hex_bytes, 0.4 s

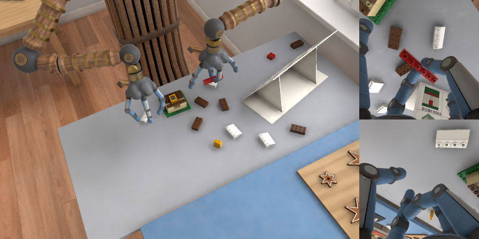R -241 1083 826, 12 92 -37, 95 0 33, 75, tips 0 -47 179, -22 0 133, 0 47 179, -28 0 189. L 58 1072 1012, -1 100 1, -37 -2 93, 9, tips 0 18 181, 116 0 177, 0 -10 175, -116 0 177. Base. Camera 1197, -8 81 59, 100 9 0

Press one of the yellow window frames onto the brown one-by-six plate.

AB7C1970B8075CA8099DE8008008008028007C380080080080080080037068C7CF8278017E8FFF800800800800800800800800800800800800800800800
